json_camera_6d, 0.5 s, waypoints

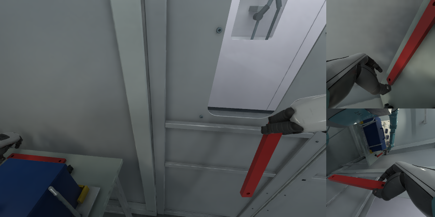R 232 44 287, 0 37 93, -100 0 0, 11, tips 16 30 124, 16 67 125, 6 45 62. L -643 182 591, -49 68 54, -10 58 -81, 29, tips 16 -16 125, 15 -77 125, 6 -43 74. Base. Head 0 36. Camera 1274, 0 -81 -59
{"right": {"position": [0.232, 0.044, 0.287], "rotation": [0.001, 0.930, -0.368, -1.000, 0.000, -0.002], "gripper": 0.011, "thumb": [0.016, 0.030, 0.124], "index": [0.016, 0.067, 0.125], "middle": [0.006, 0.045, 0.062]}, "left": {"position": [-0.643, 0.182, 0.591], "rotation": [0.867, 0.451, 0.214, -0.099, 0.576, -0.811], "gripper": 0.029, "thumb": [0.016, -0.016, 0.125], "index": [0.015, -0.077, 0.125], "middle": [0.006, -0.043, 0.074]}, "base": [0.000, 0.000, 0.000], "head": [0.000, 0.629]}

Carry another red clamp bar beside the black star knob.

{"right": {"position": [0.232, 0.044, 0.286], "rotation": [0.001, 0.930, -0.369, -1.000, 0.000, -0.002], "gripper": 0.000, "thumb": [0.017, 0.048, 0.117], "index": [0.018, 0.047, 0.118], "middle": [0.006, 0.045, 0.062]}, "left": {"position": [-0.647, 0.213, 0.623], "rotation": [0.857, 0.465, 0.221, -0.108, 0.581, -0.806], "gripper": 0.029, "thumb": [0.015, -0.016, 0.125], "index": [0.015, -0.077, 0.126], "middle": [0.006, -0.043, 0.075]}, "base": [0.000, 0.000, 0.000], "head": [0.000, 0.629]}
